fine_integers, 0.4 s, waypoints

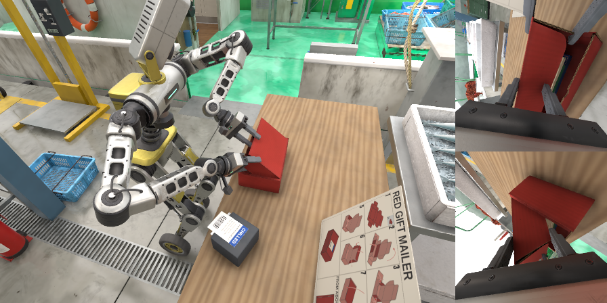R 453 -118 132, 57 67 -48, -64 0 -76, 70. L 438 -14 161, 79 0 -61, -61 0 -79, 47. Base. Camera 590 -731 811, -25 67 -70, 96 29 -6
45286,-11810,13204,-17034,11881,-1211,6989,43772,-1376,16090,-16750,16828,-8229,4717,0,0,0

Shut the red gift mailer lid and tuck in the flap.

45196,-11700,13289,-16954,11854,-1174,8376,44098,-1233,15712,-16794,16810,-8183,4615,-13,0,-1
